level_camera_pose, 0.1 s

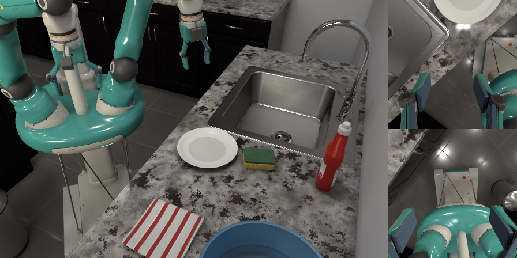R -307 427 708, 0 100 0, -94 0 -33, 96. L 9 447 914, 10 100 1, -95 10 -29, 60. Camera 689, 0 62 78, 100 0 0
R423607427500600500406500467096 L502612479510600501405510471060

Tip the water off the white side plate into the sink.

R415607424 L496617471523597502405523477024
